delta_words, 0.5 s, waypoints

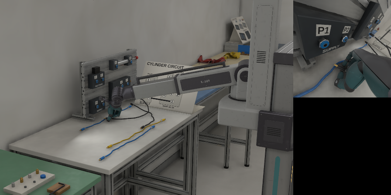R -218 813 2409, -28 96 2, 5 0 100, 8, tips 18 29 104, 18 67 105, 6 36 87, -9 31 79, -18 32 70. Base. Camera 809, 0 27 96, 100 0 0

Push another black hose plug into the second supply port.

R down 5 tipaway 0 close 8t500499500i500499501m500500500r500500500l500501499
